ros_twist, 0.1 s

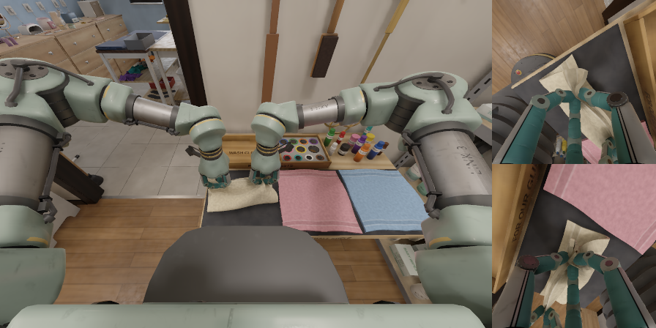R 436 -58 75, 0 0 -100, -100 0 0, 8, tips 0 -17 144, 8 3 143, -10 4 143. L 418 92 76, -1 0 -100, 100 0 -1, 1, tips 0 15 145, 5 -3 144, -5 -1 143. Base. Head 0 49. Camera 105 0 541, 66 0 -75, 0 -100 0

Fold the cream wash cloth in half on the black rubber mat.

right_twist: {linear: {x: -0.020, y: -0.003, z: 0.014}, angular: {x: 0.00, y: 0.00, z: 0.00}}
right_gripper: {position: 0.019}
right_thumb: {thumb_x: 0.000, thumb_y: 0.000, thumb_z: 0.000}
right_index: {index_x: 0.000, index_y: 0.000, index_z: 0.000}
right_middle: {middle_x: 0.000, middle_y: 0.000, middle_z: 0.000}
left_twist: {linear: {x: -0.019, y: -0.005, z: 0.024}, angular: {x: 0.00, y: 0.00, z: 0.00}}
left_gripper: {position: 0.026}
left_thumb: {thumb_x: 0.000, thumb_y: 0.000, thumb_z: 0.000}
left_index: {index_x: 0.000, index_y: 0.000, index_z: 0.000}
left_middle: {middle_x: 0.000, middle_y: 0.000, middle_z: 0.000}
cmd_vel: {linear: {x: 0.000, y: 0.000}, angular: {z: 0.00}}
head: {pan: 0.00, tilt: 0.00}
